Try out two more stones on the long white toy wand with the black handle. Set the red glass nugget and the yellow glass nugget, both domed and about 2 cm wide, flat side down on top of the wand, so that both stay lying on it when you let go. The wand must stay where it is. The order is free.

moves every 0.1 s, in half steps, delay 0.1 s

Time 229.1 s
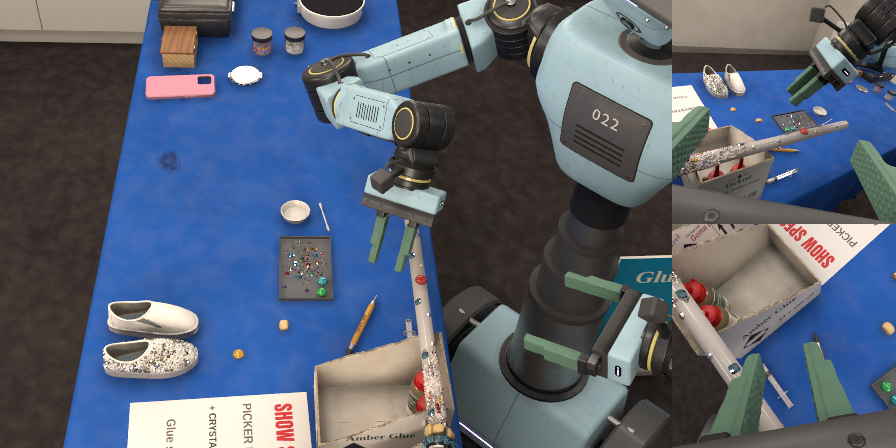C546 R528751476481587454408501540031e510736563 L578723435420524555556494583110e663762437

R395518486501510502500
R398528488501510502503
R402538488501510502500
R405546490501510502500
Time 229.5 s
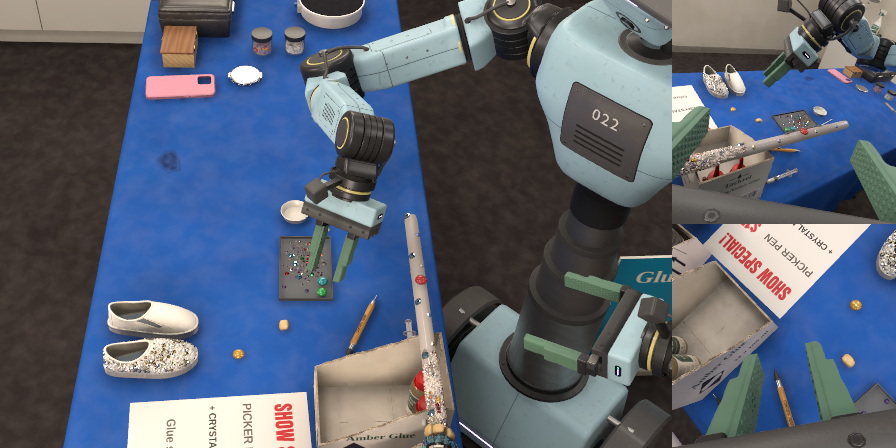C546 R505755473478587456412501547034e509735567 L578723435420524555556494583110e663762437

R411556490501512502500
R417564490501512502500
R424574492501510502500
R433582494501510502500
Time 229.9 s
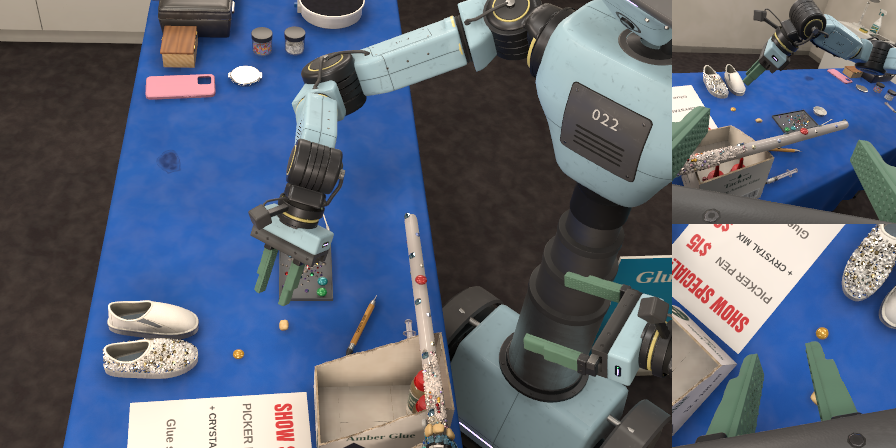C546 R486768471474587459416501554034e509737567 L578723435420524555556494583110e663762437

R448588493501508502500
R458590494499506503500
R474584498
R485570498
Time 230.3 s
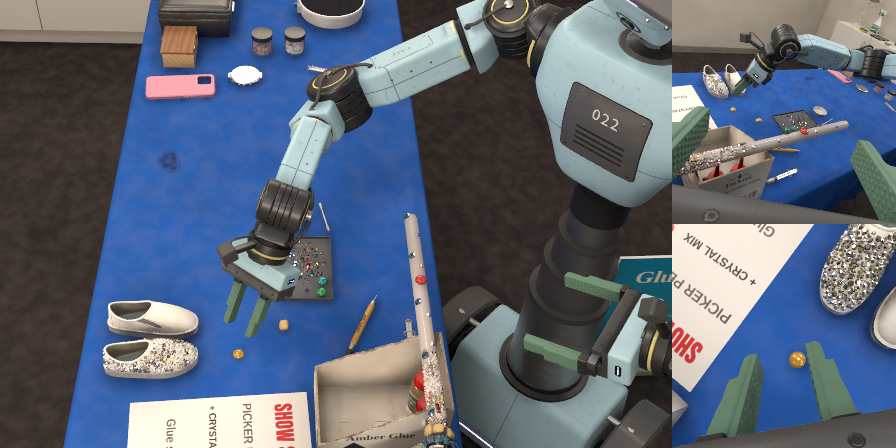C546 R475787469471587460419500559034e512742564 L578723435420524555556494583110e663762437

R495552497
R499536498
R501520502
hold
